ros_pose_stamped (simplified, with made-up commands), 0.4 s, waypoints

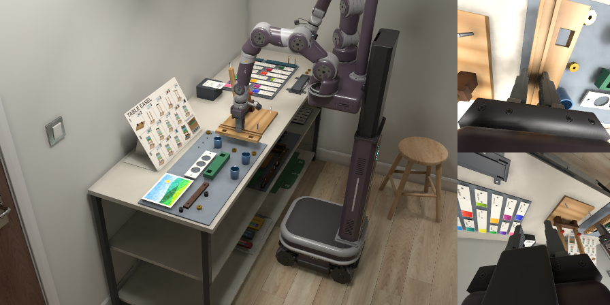R 316 -335 1085, 28 26 -92, -55 83 6, 40. L 430 236 881, 0 0 -100, 1 100 0, 23. Base. Camera -353 2124 2112, 34 -76 -56, -91 -41 0
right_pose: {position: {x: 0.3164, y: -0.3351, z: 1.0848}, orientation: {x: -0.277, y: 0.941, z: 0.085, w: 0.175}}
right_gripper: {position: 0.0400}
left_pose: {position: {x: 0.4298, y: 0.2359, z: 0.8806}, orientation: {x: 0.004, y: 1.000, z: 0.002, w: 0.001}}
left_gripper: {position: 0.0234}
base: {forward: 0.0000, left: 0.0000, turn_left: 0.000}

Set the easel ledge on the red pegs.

right_pose: {position: {x: 0.3167, y: -0.3347, z: 1.0884}, orientation: {x: -0.277, y: 0.941, z: 0.085, w: 0.175}}
left_pose: {position: {x: 0.3600, y: 0.2349, z: 0.8847}, orientation: {x: 0.004, y: 1.000, z: 0.001, w: -0.002}}
left_gripper: {position: 0.0005}
base: {forward: 0.0000, left: 0.0001, turn_left: 0.000}
